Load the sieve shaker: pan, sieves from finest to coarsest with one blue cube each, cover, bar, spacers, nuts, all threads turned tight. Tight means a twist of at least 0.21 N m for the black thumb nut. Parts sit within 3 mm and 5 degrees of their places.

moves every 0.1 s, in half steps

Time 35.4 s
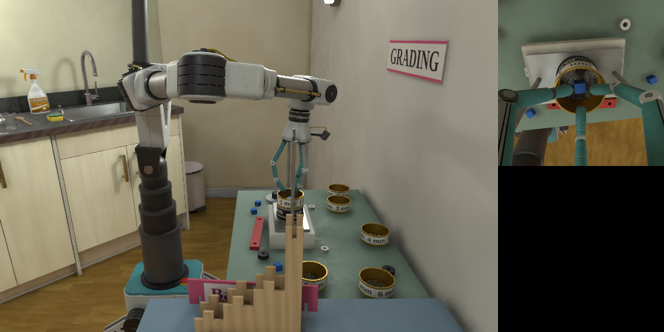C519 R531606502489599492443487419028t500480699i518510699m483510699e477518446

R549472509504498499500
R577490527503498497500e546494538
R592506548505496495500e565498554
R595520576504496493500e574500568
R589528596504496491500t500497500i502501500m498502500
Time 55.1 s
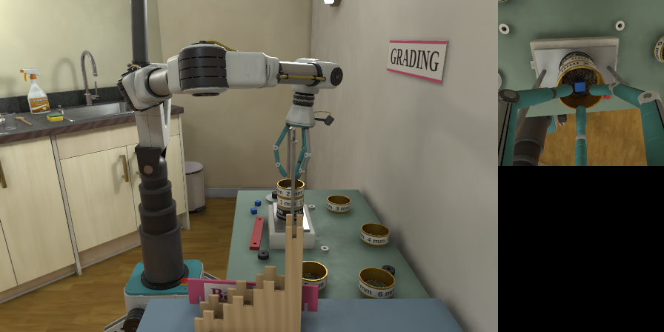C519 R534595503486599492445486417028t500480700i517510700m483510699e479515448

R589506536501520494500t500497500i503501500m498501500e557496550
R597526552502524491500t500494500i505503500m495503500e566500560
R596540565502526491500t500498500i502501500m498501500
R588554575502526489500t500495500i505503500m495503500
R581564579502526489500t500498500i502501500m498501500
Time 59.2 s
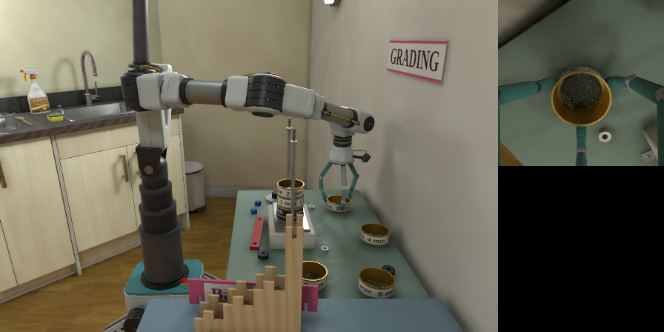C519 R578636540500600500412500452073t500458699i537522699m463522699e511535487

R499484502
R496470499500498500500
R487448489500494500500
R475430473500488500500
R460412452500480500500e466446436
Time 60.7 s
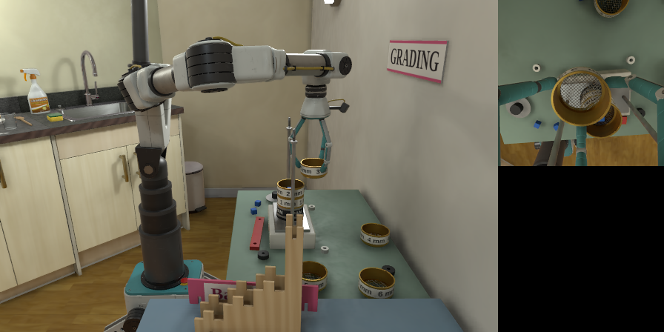C519 R547590508502600500442501419073t500458699i537522699m463522699e479513449

R394498462499486502500
R420510474499490502500
R449514486
R474510494
hold
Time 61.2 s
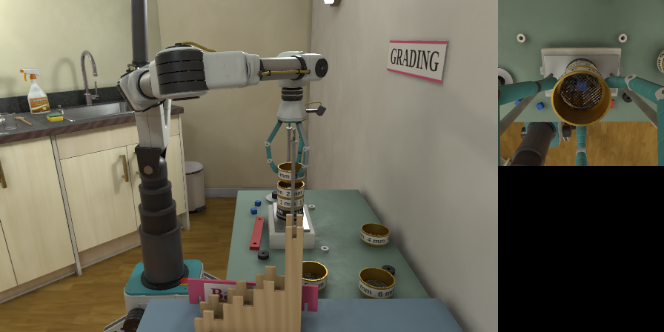C519 R532592502501600500448500415073t500458699i537522699m463522699e467516440

hold
hold
Ri474486494m526482493
hold
R499500502500498500500
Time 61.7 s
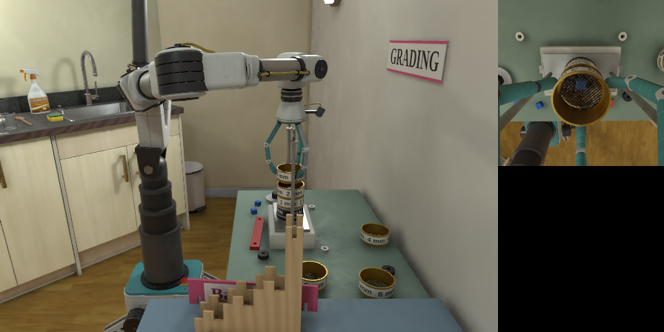C519 R531592502500600500447500415073t500458699i537522699m462522699e467516440

R501504504498498500500
R501508504
R501510504
R499512502
R499514502
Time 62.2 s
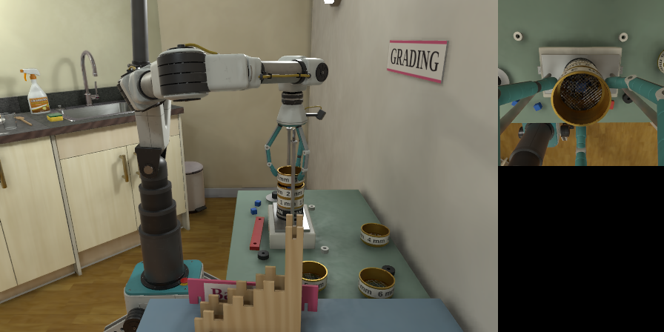C519 R532595502500600499448499414073t500458699i537522699m462522699e468517441

R497514503
R499512502
Rt500510499i487492498m514491498
R498502500t500499500i500500501m500500501
Ri501500500m499500500
Rt500499500i501501500m499501500
Rt500499500i501501500m499501500
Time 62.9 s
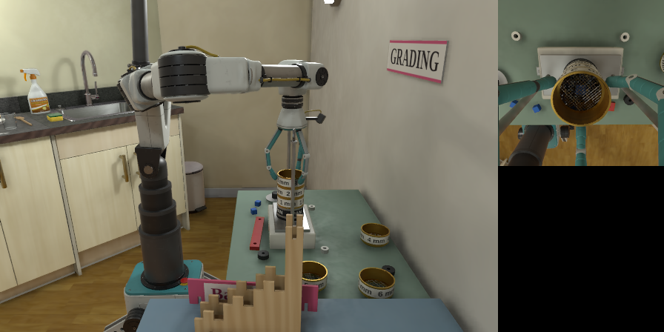C519 R532597502500600499448499415078t500455699i539523700m460523700e468518441

Rt500498500i502501500m498501500
Rt500495500i504502500m496502500
Rm497501500
Ri503501500
Rt500499501
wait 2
R497486503
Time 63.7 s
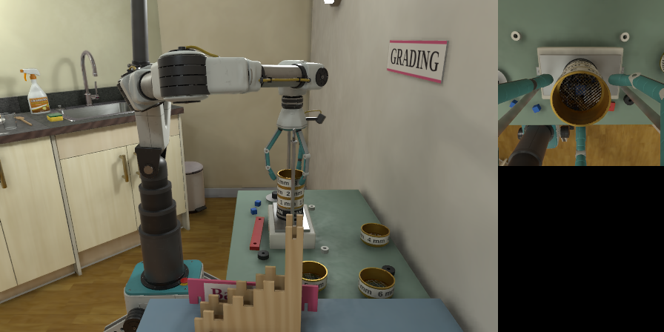C519 R532597502500600499448499415087t500450700i543525700m457524700e468518441

R497472503
R499456502500498500500
R498444499500496500500
R499442486500486500500
R495446472501474498500t500503500i498498500m503499500
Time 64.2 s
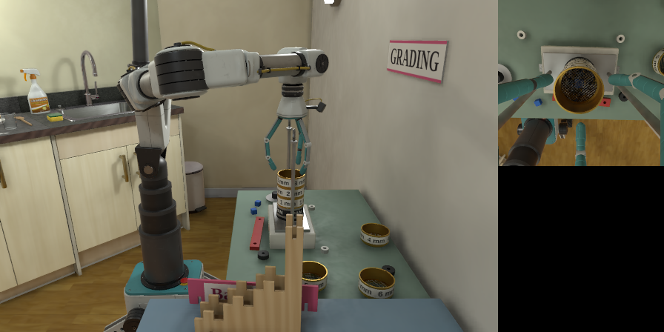C519 R532588501500600499452499412087t500450700i543525700m457524700e467516441

R491454465501462498500t500508500i493496500m507496500
R486464466501456498500t500512500i490494500m510494500
R480472478501454498500t500512500i490494500m511494500e467506483
R475478492501452498500t500512500i489494500m511494500e470506485
R468486506500452498500t500513500i489494500m511494500e474502488
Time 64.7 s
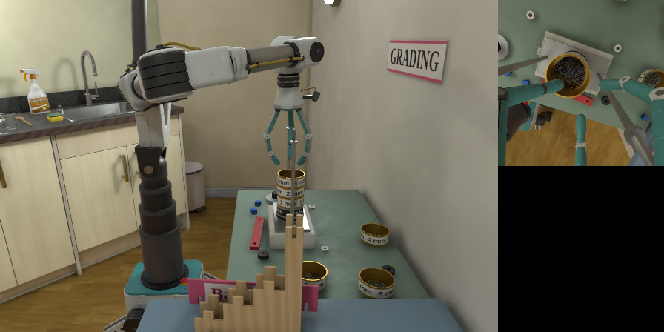C519 R529581495502600501483502402053t500468700i529516700m472516700e460517437

R463494515498452499500t500513500i489494500m511494500
R459502526497452497500t500504499i495497499m505497499
R459508533497454497500t500510497i487492496m514492496
R456516540497454497500t500502499i498499499m502499499
R457522543498454499500t500509498i491495497m509494497
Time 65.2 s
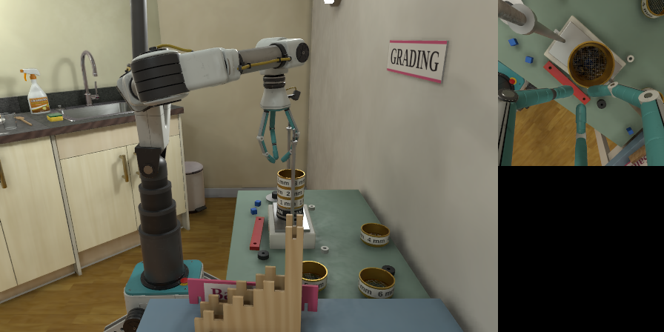C519 R520583501504600500517499401024t500481698i516509698m485509698e458517436

R460528547498452499500t500497502i504502502m495503502
R460534547498452499500
R462540548498452499500
R465544550498452499500i502501501
R467550551496452499500e518500506
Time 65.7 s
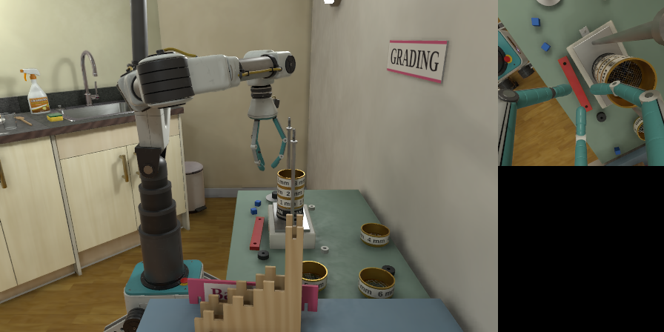C519 R513591510506600500550497414030t500479700i519511699m481511699e460519436

R471556550495452497500
R473562550496454499500
R475564549496454499500
R477568551496454499500
R479570550496452499500
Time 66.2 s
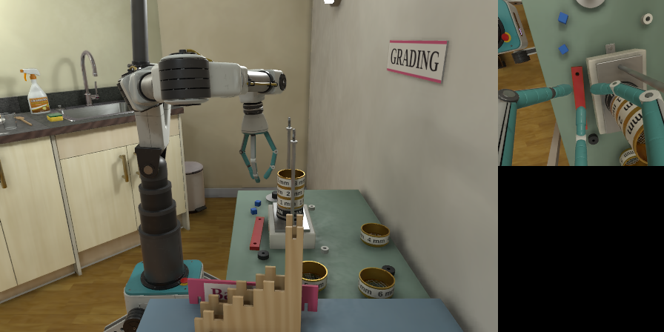C519 R508605521507600498577493436031t500479700i519511700m481511699e469519441

R481574550496452499500
R481576550496452499500
R483578549496452499500e554518534
R485578549496454499500
R486574545496456499500
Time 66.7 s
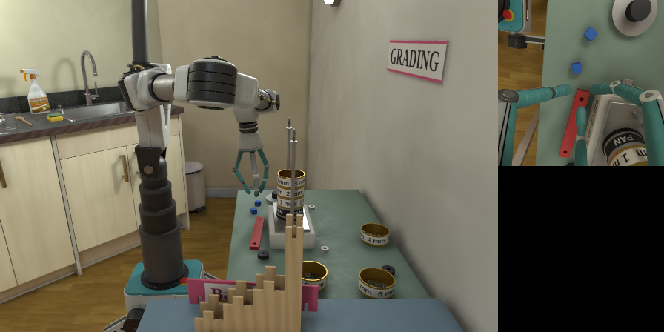C519 R505622531508600497594491466031t500479700i519511700m481511699e482523449

R489568540496462499500
R491552531496470499500
R493536522498480499500
R495518514498488500500
hold
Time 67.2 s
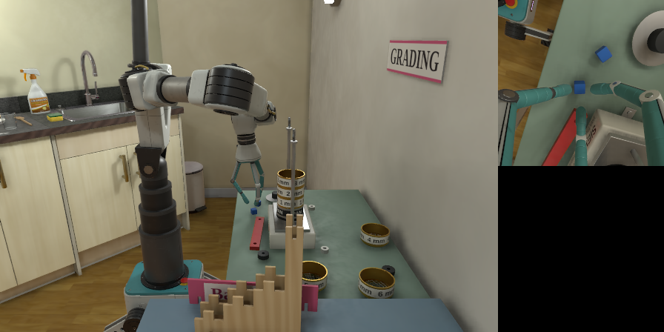C519 R504632536509600496598491484031t500479700i519511700m481511699e490527456

R499500502500498500500
hold
hold
R498504500500502500500
R498512500
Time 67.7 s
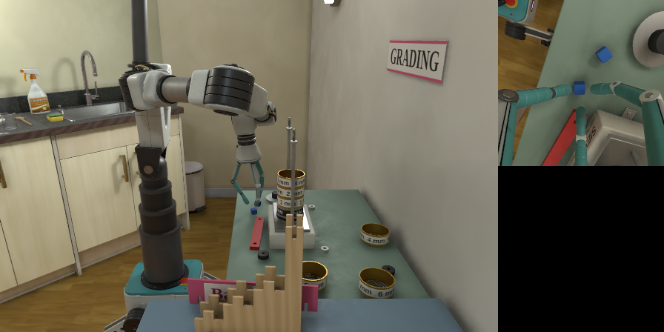C519 R504632536509600496598491484031t500479700i519511700m481511699e490527456

R498526500
R498534500500502500500
R498532500
R498524500
R497514503e503500503
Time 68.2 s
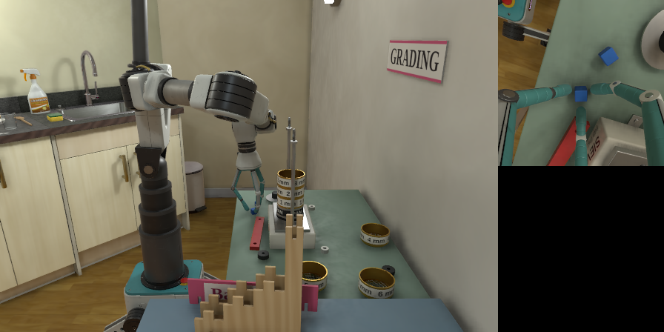C519 R504638535508600496598491483031t500479700i519511700m481511699e491531457

R499506502e500496502
Re498498499
Rt500503500i497499500m502499500
Rt500506500i492496500m507496500
Ri495497500m508495500
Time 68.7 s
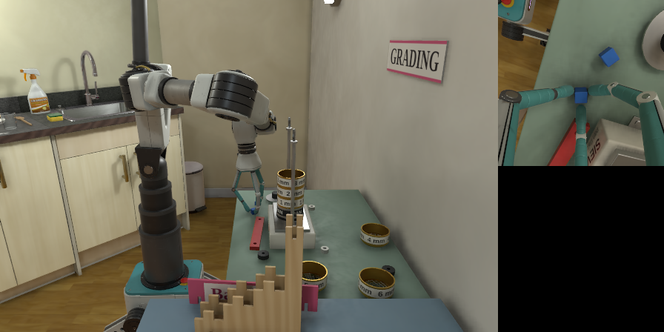C519 R504639535509600496598491483021t500483700i514509700m486508699e492530458

Rt500506500i495497500m504498500
Rt500502499i498498499
Rt500506498i492495497m505497498
Rt500509497i488492495m510493496
Rm510494496
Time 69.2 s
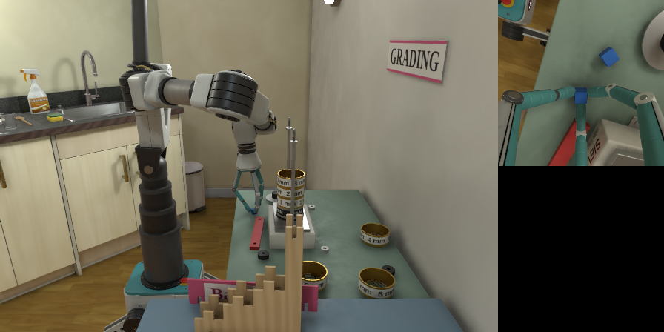C519 R504639535509600496598491483016t500485699i512508699m488507699e492530457

Rt500508497
hold
hold
R499486502
R498472500500502500500
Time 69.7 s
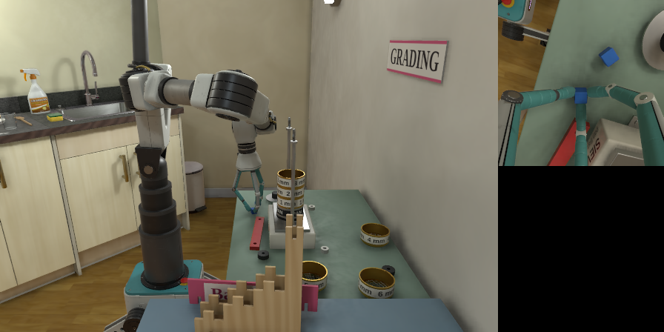C519 R504638535509600496598491483016t500485699i512508699m489507699e492530457

R500450492500510500500
R503434481502520500500
R509418469502532500500
R510410458504540501500
R512406456504546501500
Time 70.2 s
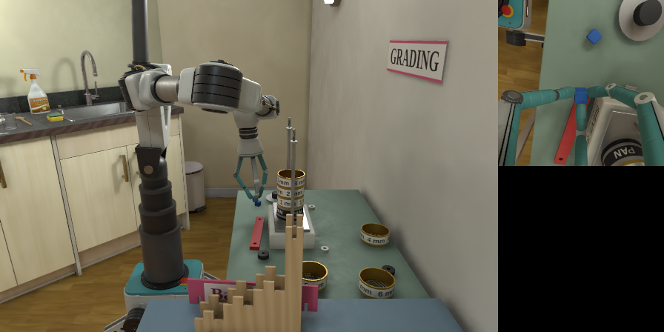C519 R505623530508600497593491465016t500485699i512508699m489507699e484525451

R513408454504548501500e430470451
R515408453502548501500i490492496m509496497
R515410453502548501500
R515412453502548501500
R517414453502548501500
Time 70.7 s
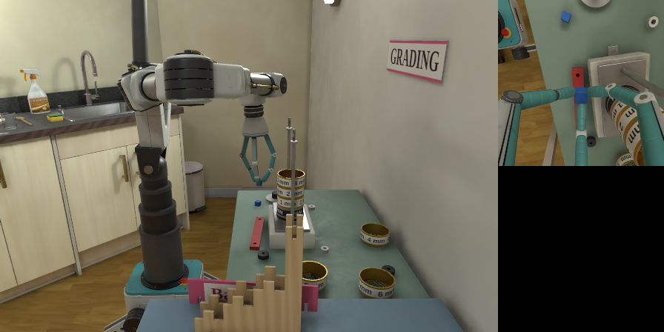C519 R509604519506600497575494434016t500485699i513508699m489507699e471520442

R519418452502548501500
R519422452502548501500
R522428454500548502500
R524436455500548502500e470492487
R528446456500546502500e475490490
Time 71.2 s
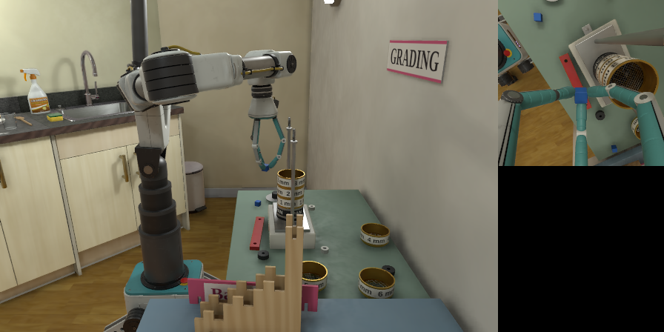C519 R514589509503600497548496412016t500485699i513508699m489507699e462518437

R533456457500546502500
R533466459499548504500
R536476462499548504500
R539484466499548502500
R538490468499548502500
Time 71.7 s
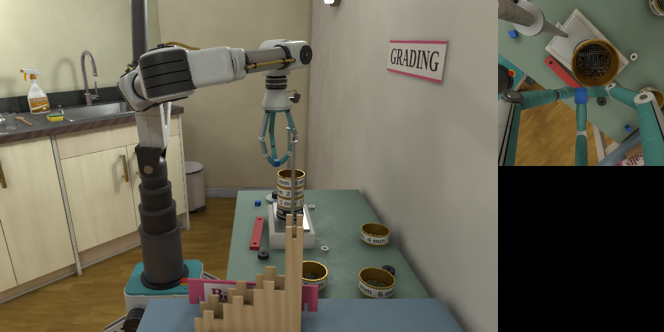C519 R521584500500600497515497401016t500485699i513508699m489507699e461516437

R535496473497548503500
R534500479497546503500
R532504488496546501500e515492509
R528506497496546501500
R525506508494548501500i490491496m508494497
